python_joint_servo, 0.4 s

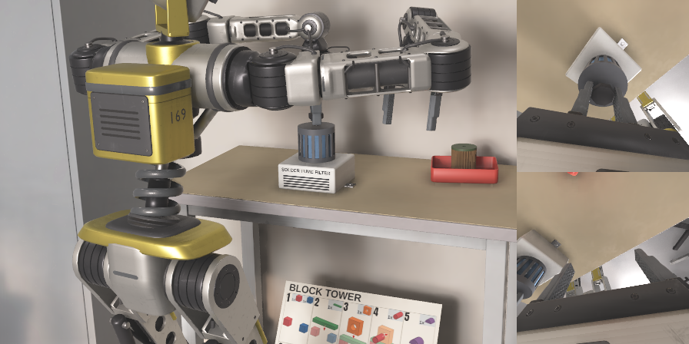R joints 97 66 -86 100 -78 106 -129, 397 -337 1019, -17 4 -98, -26 -97 1, 104. L joints 99 -5 -89 74 -82 92 -156, 413 -105 1008, 0 0 -100, -83 -56 0, 34. Torso joints 403. Base. Camera -1139 -943 1373, 81 52 -27, 53 -85 -4
right.servo_j([1.695, 1.158, -1.505, 1.742, -1.355, 1.856, -2.256])
right.gripper.move(0.104)
left.servo_j([1.722, -0.094, -1.555, 1.290, -1.429, 1.614, -2.731])
left.gripper.move(0.034)
torso.move(0.403)
base.move(0.000, 0.000, 0.000)

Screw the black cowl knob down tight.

left.gripper.move(0.046)
